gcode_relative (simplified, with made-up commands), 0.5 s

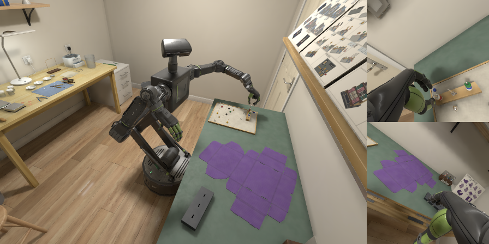R 256 -440 251, 0 0 -100, 100 0 0, 96, tips 15 -12 123, 21 106 124, 4 106 125, -13 107 122, -28 104 102. L 567 373 111, 1 0 -100, -96 -29 -1, 23, tips 15 -28 124, 24 -65 125, 6 -66 125, -10 -40 66, -22 -40 58. Base. Camera 588 -1036 835, -32 73 -60, 89 45 6

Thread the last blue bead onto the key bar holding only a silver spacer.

T1 G91 G1 X0.0 Y0.3 Z0.1
T2 G91 G1 X18.4 Y11.8 Z-6.4 A0.0 B0.2 C-25.9 S22.8
T2 M100 (little) -0.4 1.0 1.1
